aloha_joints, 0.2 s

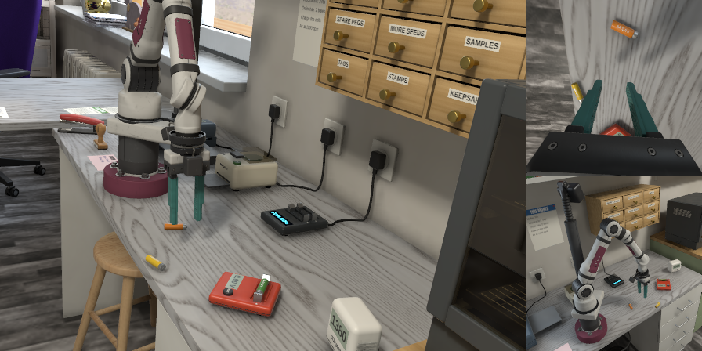R joints -41 29 119 -5 35 -16, 257 238 72, 0 5 -100, -70 71 3, 40. Camera 1168 592 517, -92 -21 -33, -26 96 11
[-0.722, 0.508, 2.085, -0.083, 0.606, -0.272, 0.50]

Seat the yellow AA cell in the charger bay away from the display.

[-0.635, 0.497, 2.092, 0.117, 0.619, -0.242, 0.50]
